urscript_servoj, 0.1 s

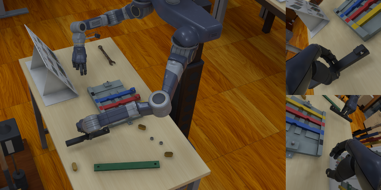R joints 69 53 -81 99 81 -77 -46, 439 -200 972, -1 0 -100, 36 93 0, 35, tips 14 22 124, 24 71 125, 7 71 126, -10 40 66, -22 39 59. L joints 36 73 -96 47 120 -71 -92, 564 203 912, 0 0 -100, 4 100 0, 18, tips 15 -29 124, 23 -63 125, 6 -63 125, -10 -41 58, -21 -40 53. Torso joints 664. Base. Camera 927 1320 2307, -36 -62 -69, -89 46 5
servoj([1.1970, 0.9335, -1.4065, 1.7249, 1.4129, -1.3401, -0.8041]) # right
rq_move(163) # right
set_thumb([0.014, 0.022, 0.124]) # right
set_index([0.024, 0.071, 0.125]) # right
set_middle([0.007, 0.071, 0.126]) # right
set_ring([-0.010, 0.040, 0.066]) # right
set_little([-0.022, 0.039, 0.059]) # right
servoj([0.6363, 1.2787, -1.6729, 0.8184, 2.0939, -1.2416, -1.5990]) # left
rq_move(206) # left
set_thumb([0.015, -0.029, 0.124]) # left
set_index([0.023, -0.063, 0.125]) # left
set_middle([0.006, -0.063, 0.125]) # left
set_ring([-0.010, -0.041, 0.058]) # left
set_little([-0.021, -0.040, 0.053]) # left
set_torso([0.664])
set_base([0.000, 0.000, 0.0000])

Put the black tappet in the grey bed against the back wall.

servoj([1.1980, 0.9318, -1.4079, 1.7239, 1.4119, -1.3390, -0.8061]) # right
set_thumb([0.015, 0.021, 0.124]) # right
set_index([0.024, 0.070, 0.125]) # right
set_little([-0.021, 0.040, 0.059]) # right
servoj([0.7093, 1.3086, -1.7100, 1.0697, 2.0624, -1.1559, -1.4327]) # left
rq_move(246) # left
set_thumb([0.018, -0.055, 0.115]) # left
set_index([0.022, -0.050, 0.121]) # left
set_middle([0.005, -0.050, 0.119]) # left
set_ring([-0.010, -0.041, 0.057]) # left
set_little([-0.021, -0.041, 0.052]) # left
set_base([0.000, 0.000, -0.0002])
